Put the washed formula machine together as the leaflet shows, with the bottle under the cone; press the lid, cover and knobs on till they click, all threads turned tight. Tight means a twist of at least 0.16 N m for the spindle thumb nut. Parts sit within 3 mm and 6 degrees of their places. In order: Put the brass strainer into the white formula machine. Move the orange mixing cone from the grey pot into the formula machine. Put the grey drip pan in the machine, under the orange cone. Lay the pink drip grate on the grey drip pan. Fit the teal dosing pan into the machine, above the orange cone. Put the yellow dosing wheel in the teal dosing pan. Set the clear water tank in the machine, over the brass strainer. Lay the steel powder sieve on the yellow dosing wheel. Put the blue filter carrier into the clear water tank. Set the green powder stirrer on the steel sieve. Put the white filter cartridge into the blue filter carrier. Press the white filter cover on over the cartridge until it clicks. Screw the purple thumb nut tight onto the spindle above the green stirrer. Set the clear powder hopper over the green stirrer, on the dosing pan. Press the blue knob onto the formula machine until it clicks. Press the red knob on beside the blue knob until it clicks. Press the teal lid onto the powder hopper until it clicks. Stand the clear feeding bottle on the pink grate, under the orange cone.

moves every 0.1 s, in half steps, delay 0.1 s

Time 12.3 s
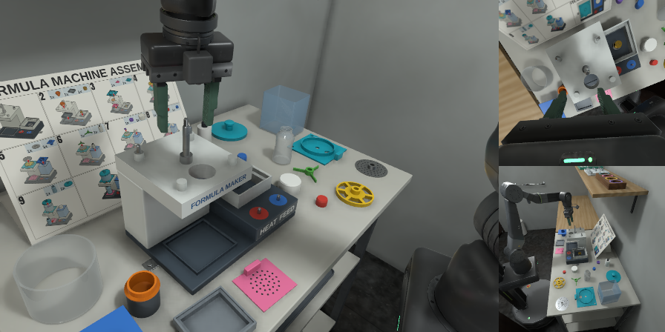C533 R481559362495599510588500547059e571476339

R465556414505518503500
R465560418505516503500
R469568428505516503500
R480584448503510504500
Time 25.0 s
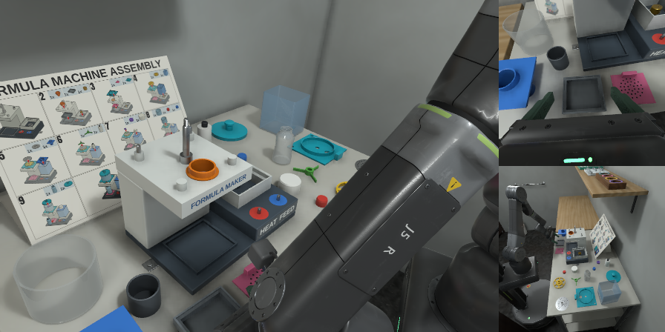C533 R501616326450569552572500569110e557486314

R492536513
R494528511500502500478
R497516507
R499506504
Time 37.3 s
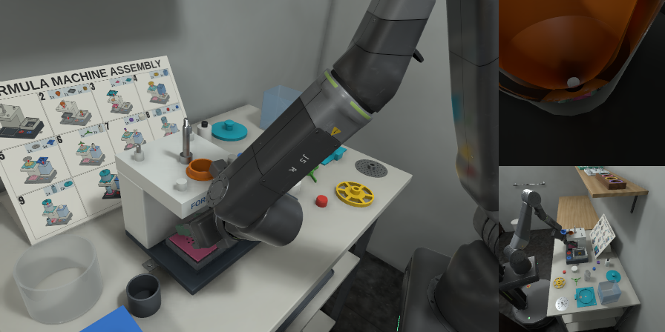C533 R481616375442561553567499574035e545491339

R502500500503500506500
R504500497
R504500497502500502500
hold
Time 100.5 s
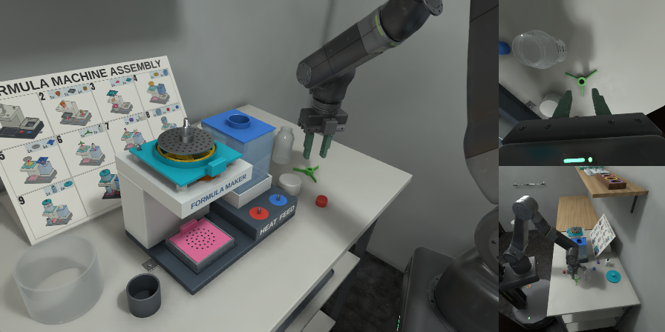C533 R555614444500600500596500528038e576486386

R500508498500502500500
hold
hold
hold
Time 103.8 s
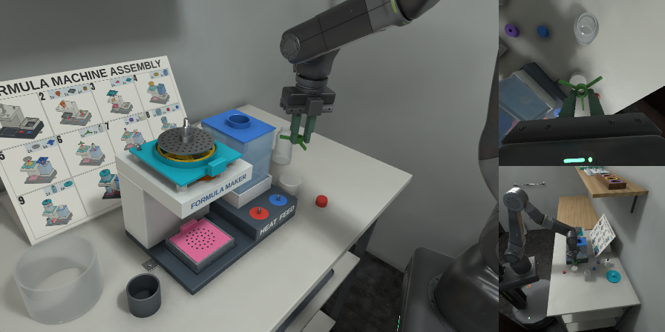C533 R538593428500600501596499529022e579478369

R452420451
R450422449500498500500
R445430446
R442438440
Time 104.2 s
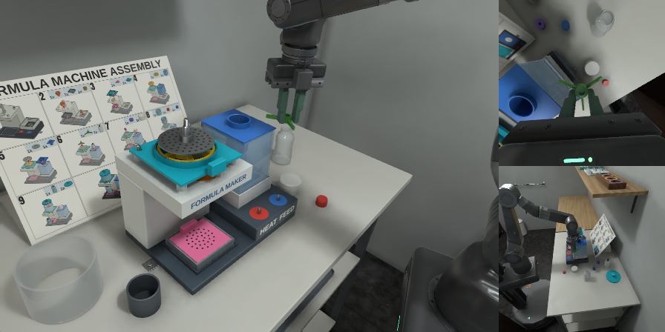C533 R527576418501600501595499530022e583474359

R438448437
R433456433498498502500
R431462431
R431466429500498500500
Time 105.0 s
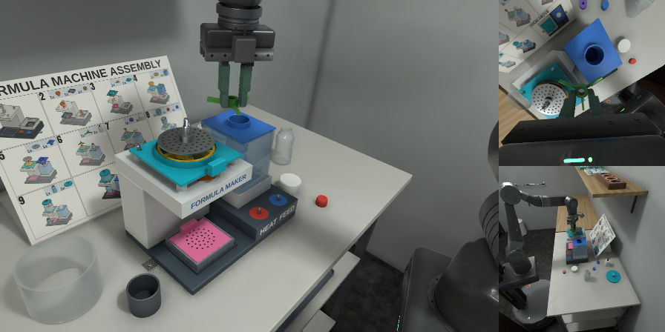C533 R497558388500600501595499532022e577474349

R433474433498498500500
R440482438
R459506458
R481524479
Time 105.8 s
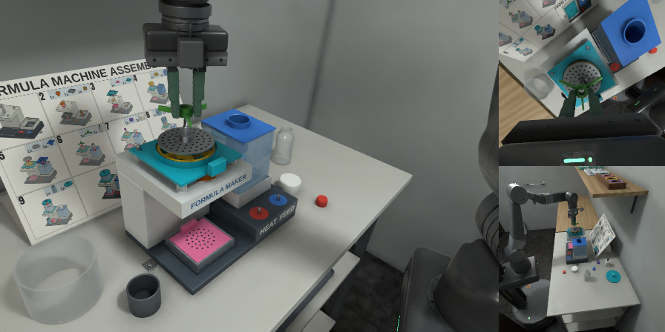C533 R481558373500600500595500532022e567478344

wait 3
R504498501
hold
R504498501
hold
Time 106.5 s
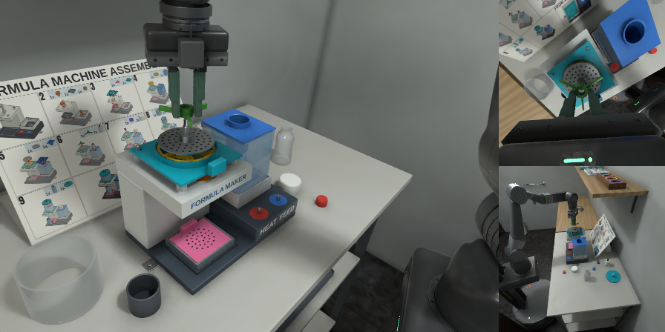C533 R481558373500600500595500532022e567478345

hold
R504508497
R504516497498498500500
R504520497
R504520499
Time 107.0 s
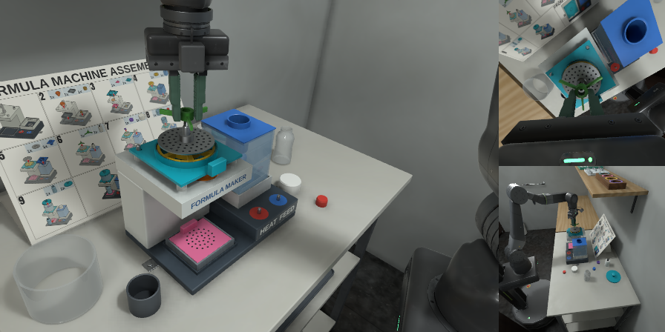C533 R482559373500600500594500533022e567478345

R504520499
R502518500
R502516500
R504512499
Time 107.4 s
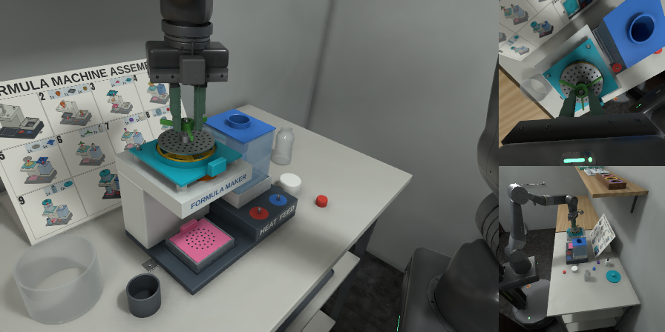C533 R482564373500600499594500533023e566478345

R504506499
hold
hold
R502498500500500500513
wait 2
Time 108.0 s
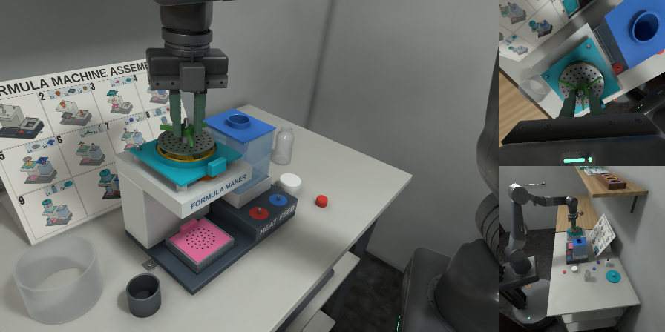C533 R482566373500600500594500533022e565479345

hold
hold
hold
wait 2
R504476499
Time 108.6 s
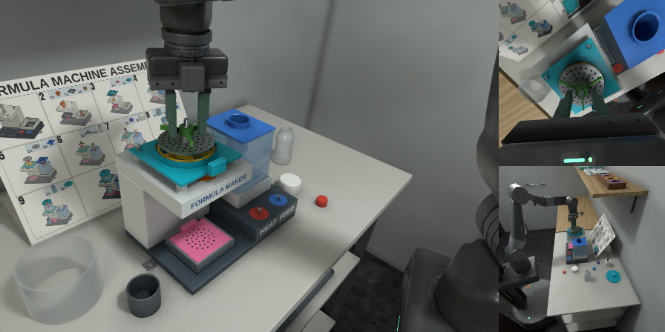C533 R482566373500600500594500533035e565479345

R505452503500500500496
R503436518500498500500
R501440536502496500500
R502476564502492502500
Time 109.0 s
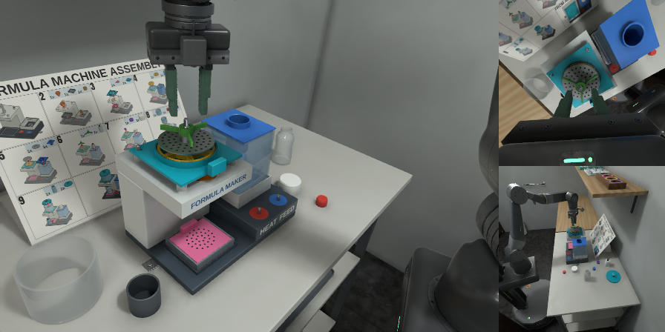C533 R482555376500600500594500534035e567478345

R501518585504488501500
R498542597504486501500
R498544597507486503500
R500542597507486503500
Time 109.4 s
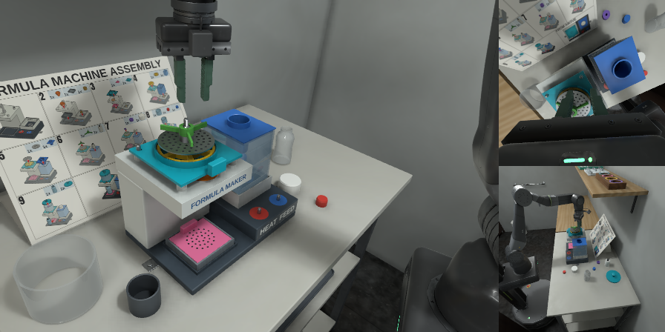C533 R481560394499600502591500543031e564480351

R502540595505486503500
R500542597505486503500
R500542597507486503500
R498540595507486503500
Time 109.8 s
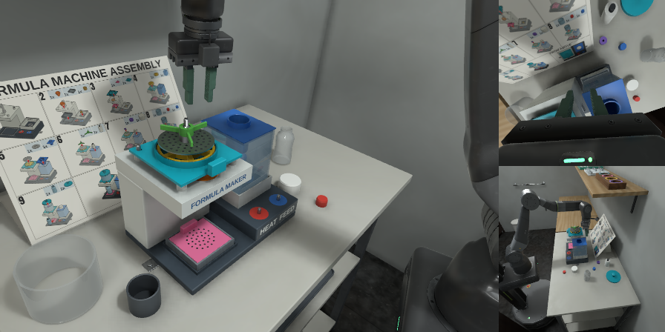C533 R481569416496600506585500552031e558485361

R498540593505486503500
R500542595505486503500
R500542595507486503500
R500540595507486503500
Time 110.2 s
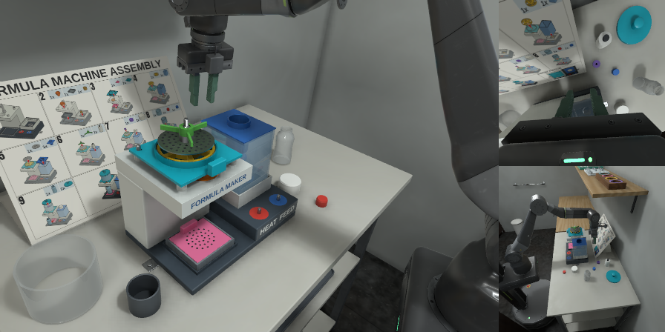C533 R481579437493599508579500561031e552492372

R498540595505486503500
R498540595505486503500
R498542591505486505500
R498544583505486505500
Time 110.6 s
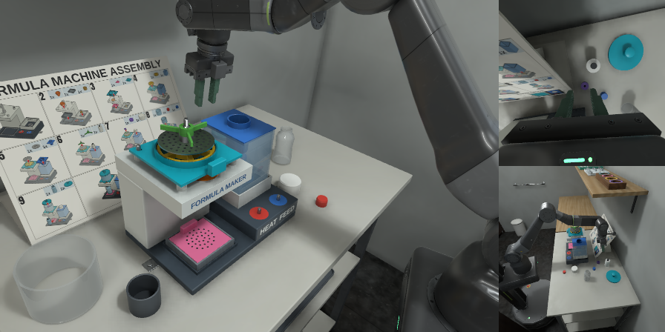C533 R480588458490599511572500569031e547503385

R499544571505488503500
R498542543
R498538514
R500524498
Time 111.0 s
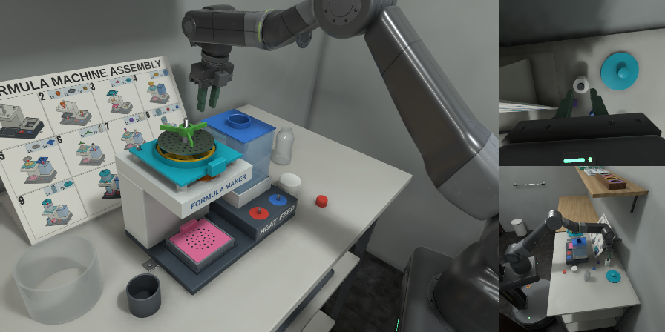C533 R480598471488599512567500574031e544513395

hold
hold
hold
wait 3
R499498496
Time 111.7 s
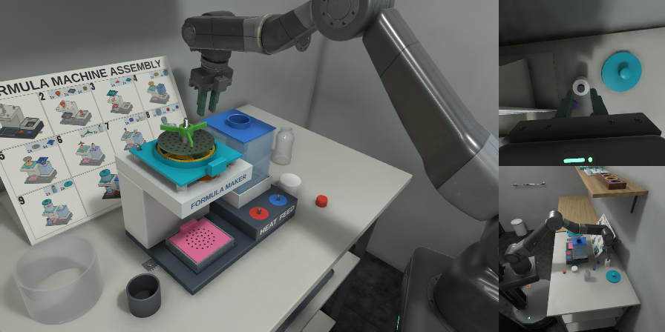C533 R480600471487598512567500574031e543514395

hold
hold
hold
R498520498
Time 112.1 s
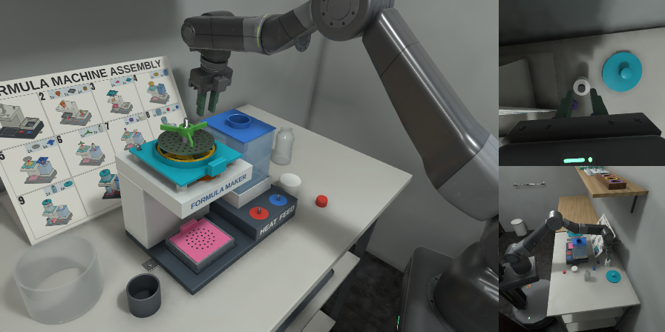C533 R479600470487598512567500574031e543514395

R495540497
R496544499
R498532500500500500476
R500518500
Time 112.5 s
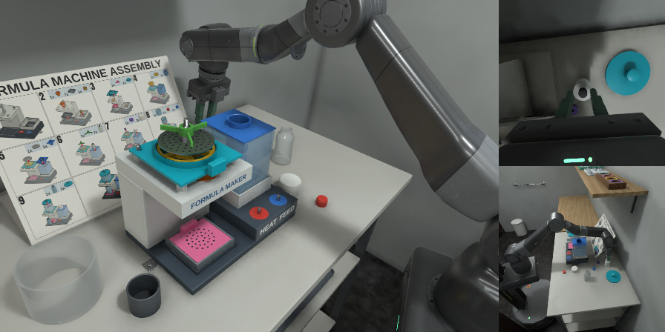C533 R478608470488599512567500574031e541517396

hold
hold
R502498498
hold
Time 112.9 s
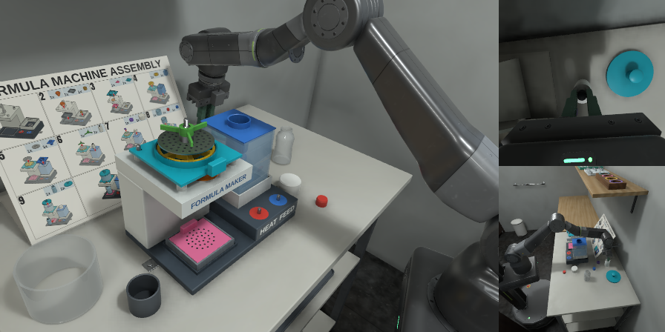C533 R478610471488599512567500574016e541519397

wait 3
R505476495
R513450490
R533430477
R555426465
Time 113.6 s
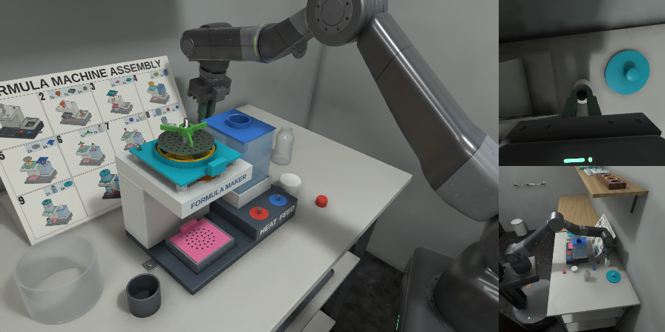C533 R479605470488599512567500574016e542515395

R566422458
R568424453
R563426448
R558426445500498500500
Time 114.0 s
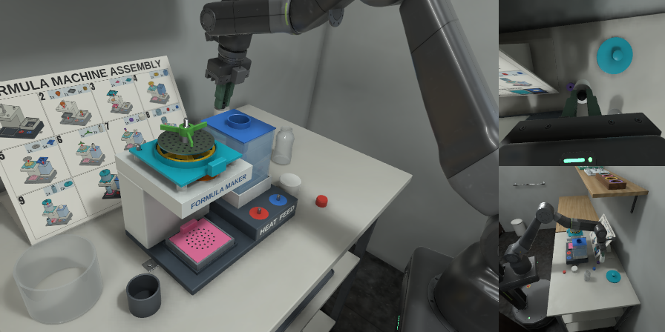C533 R492589461487598512567500574016e554498387

R552422442
R545420439
R537420434
R528420431
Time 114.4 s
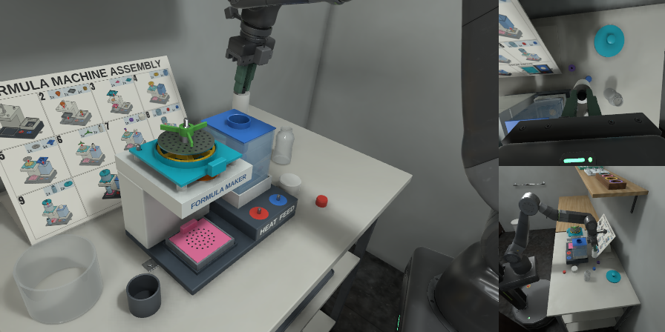C533 R504572449487598512567500574016e567484374

R515420427
R504428419498498498500
R495444410
R485458403
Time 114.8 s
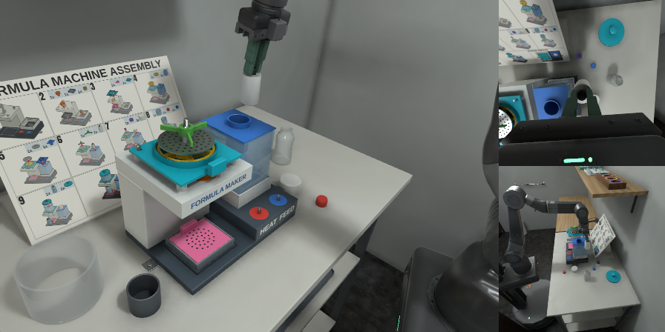C533 R507555433487598512566500575016e578476362

R481472402
R480488410
R487510439
R493528469
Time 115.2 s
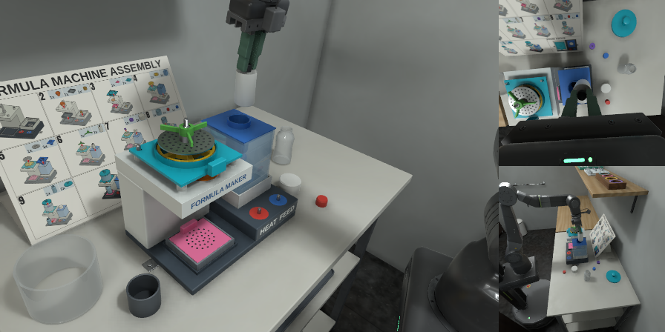C533 R503549413488599512566499575016e583473352

R499522490
R500508498
hold
hold
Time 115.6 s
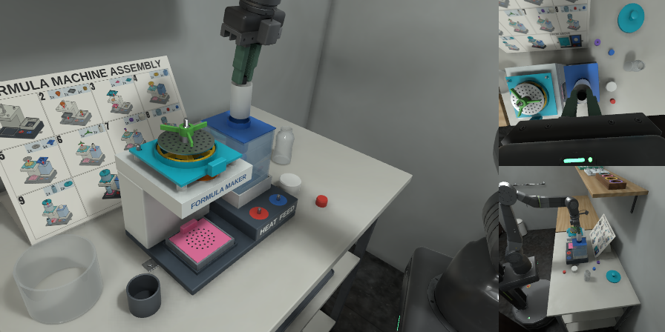C533 R502554409488599511566500575016e583473351

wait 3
R504500499
hold
R502498500
hold
hold
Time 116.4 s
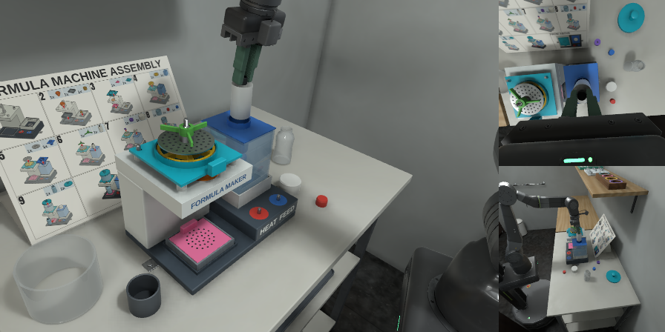C533 R502554409488599511566500575016e583473351

R502508498
R502516498498498502500
R502520500
R502520500
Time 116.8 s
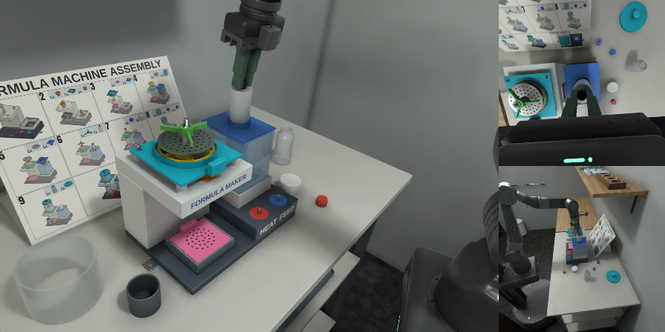C533 R502556409487599510566501575016e583473351

R502520498
R502520498
R502520500
R502520500
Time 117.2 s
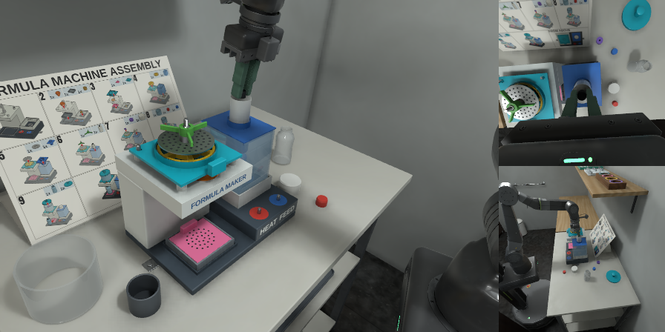C533 R502561409487599510566501576016e582473352

R502520500
R502520500
R502520500
R502520498
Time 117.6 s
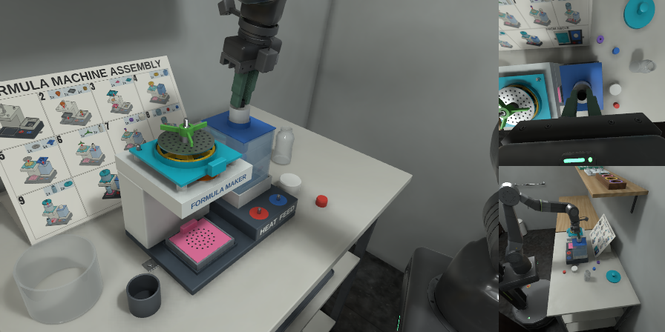C533 R502566409487599510566501576016e580474353

R502520498
R502520500
R502516500
R502512500
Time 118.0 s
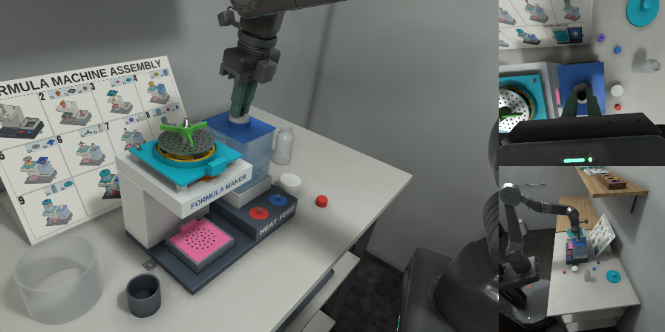C533 R502571409487599510566501576016e578474353

R504506497
hold
hold
hold
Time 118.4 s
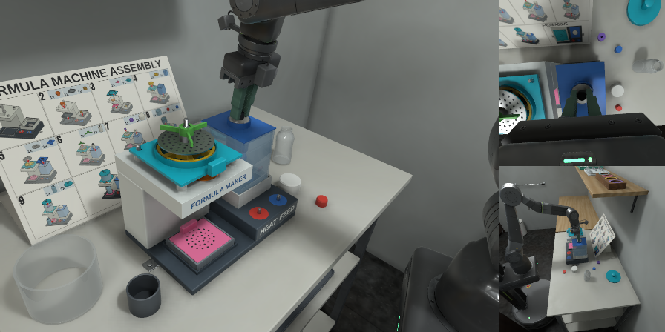C533 R502572409487599510566501576016e578475354

R500500500500500500513
hold
R502498500
hold
hold
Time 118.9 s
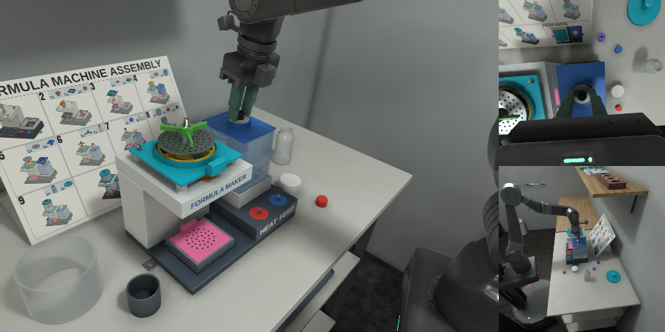C533 R502572409487599510566501576029e578475354

hold
R504474497
R510452499500500500540
R540460512502492502500
R573482529505484505500
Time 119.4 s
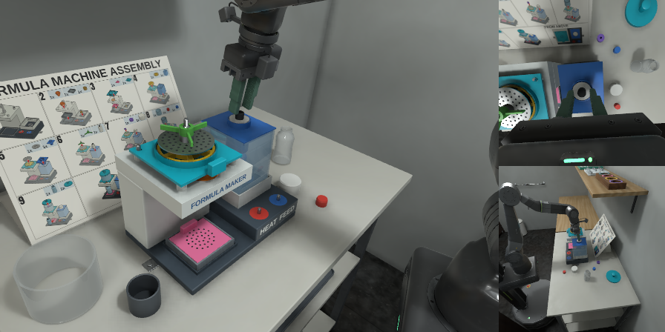C533 R503567409487599510566501576029e580474353

R593500541505480507500
R597512542505478507500
R589536537505476505500
R578558533505476505500
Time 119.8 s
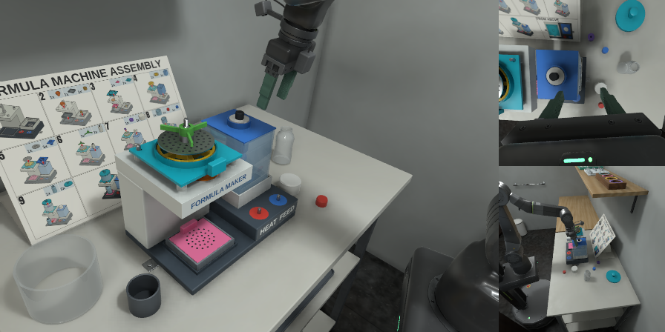C533 R521566416480597511554501584069e592471351

R558580526505476505500
R541594516505478507500
R530602512505478507500
R530602512505478507500
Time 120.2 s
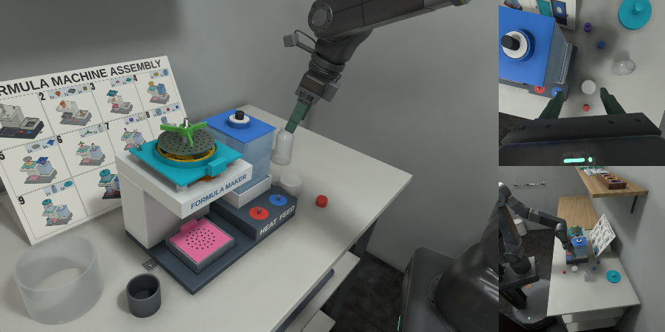C533 R534583422473596510538501592069e593471355

R528600512503478506500
R524592509503482506500
R511574506503490504500
R500552502
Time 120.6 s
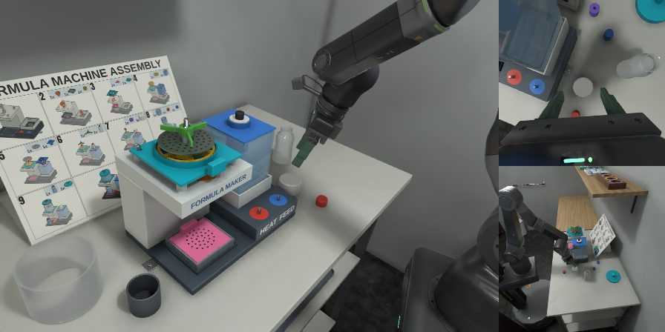C533 R540605425467594508523500597069e584476368

R496526499500498500500
R497508496
hold
hold
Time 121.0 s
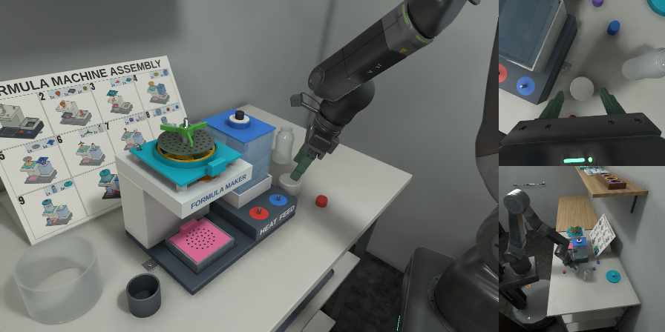C533 R540612425466594508521500598069e580479374

hold
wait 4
R498514500
R494530501
R492540501
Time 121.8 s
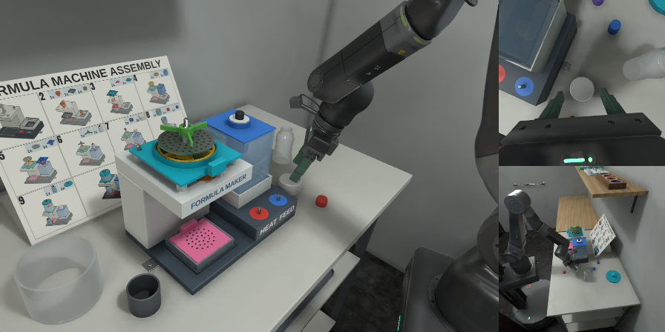C533 R539614425466594508521500598069e579480375

R492542499
R496536499
R498526498500500500474
R498512498
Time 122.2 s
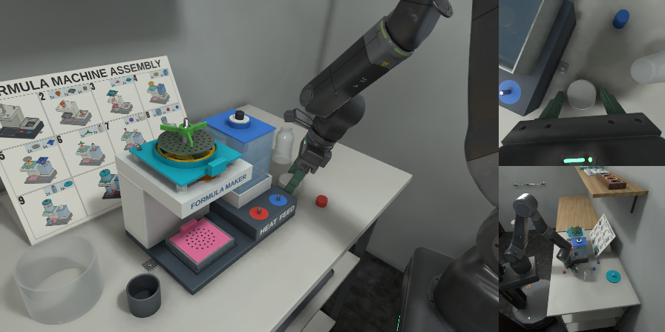C533 R538623426466594508521500598069e574484381

R500504498
hold
hold
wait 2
R500476498
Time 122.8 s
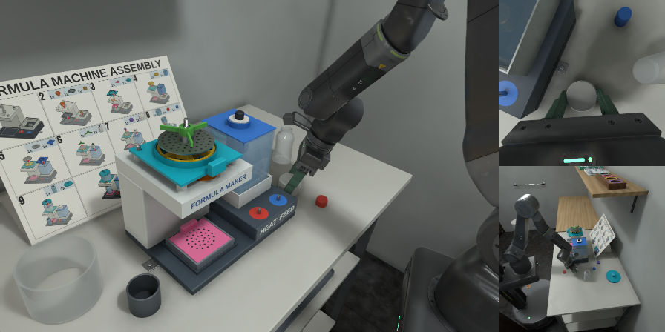C533 R537624426466594507521500598055e573485382

R498448498500502500500
R493420493500508500500
R487404492500512500500
R482394489500516500500
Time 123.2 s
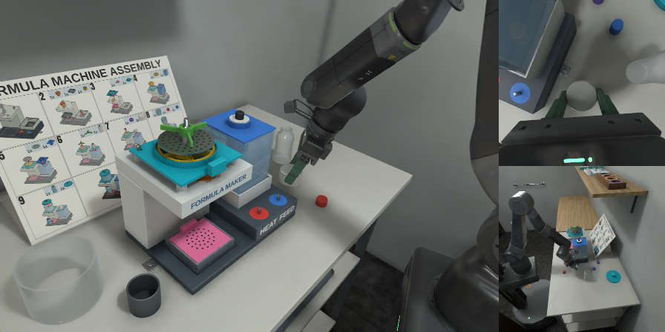C533 R536614425467594508524500597055e578480375

R480394489500518500500
R478394489500520500500
R478394489500520500500
R478394489500520500500
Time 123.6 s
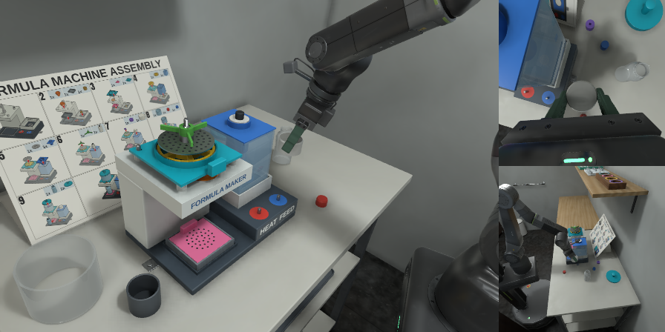C533 R532591423468594513537500593055e589473359

R476396489500518502500
R469402484500518502500
R458412478500520500500
R434442467500520500500
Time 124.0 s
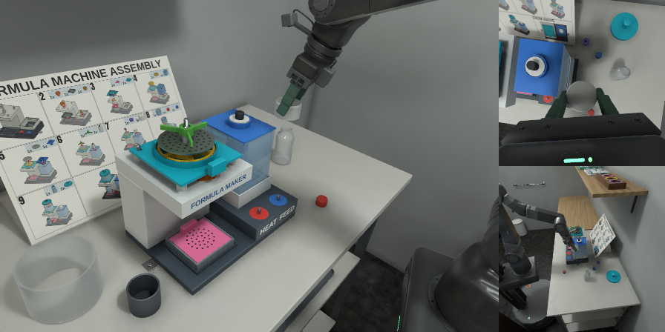C533 R527569421470594517550500587055e598470349

R415474458500520500500
R408492455500518500500
R417496460500516502500
R447514472498510502500
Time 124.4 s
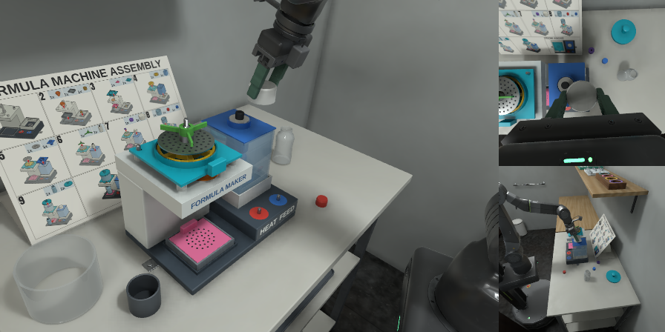C533 R510560413474594522562499578055e593470348

R476528485
R493524495500502502500
hold
R502500500500500500500
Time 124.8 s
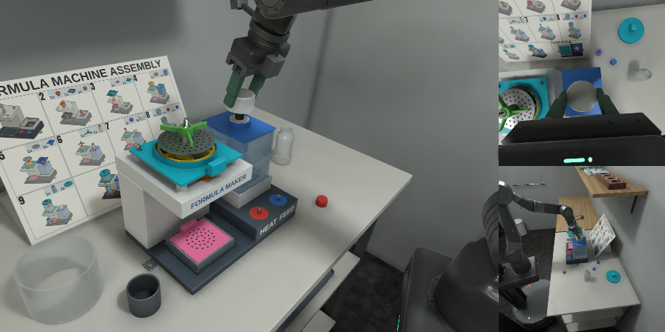C533 R502564409474594523566500575055e587471348

hold
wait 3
R502500500
hold
hold
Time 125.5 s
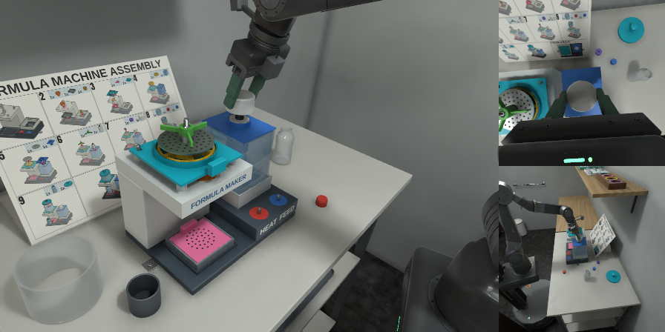C533 R502565409474594523566500575055e587471349

hold
R502508500
R504516501
R502520502
R502518500
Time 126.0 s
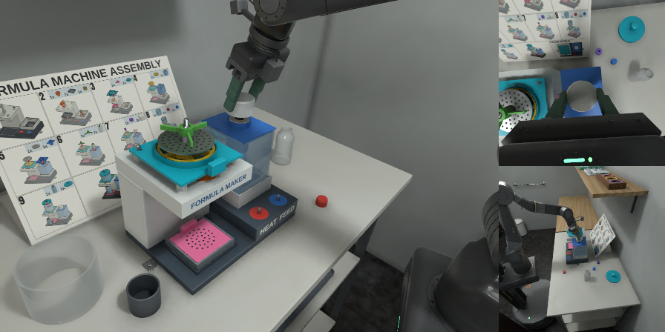C533 R502567409474594523566500575055e586472349

R502518498
R502518498
R502518500
R500518500
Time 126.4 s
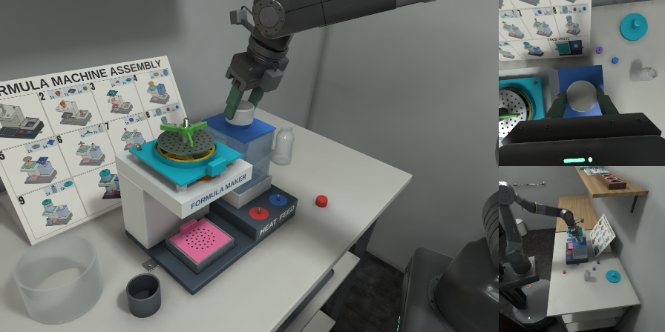C533 R502571409474594523566500575055e584472350

R500516500
R500518500
R500524500
R500528502
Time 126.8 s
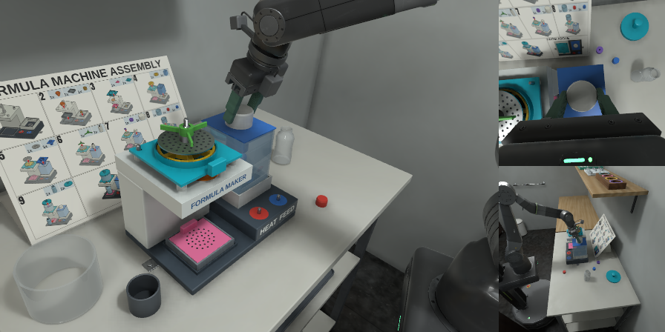C533 R502573409474594524566500575055e583472350

R500530502
hold
hold
R500514500500500498500
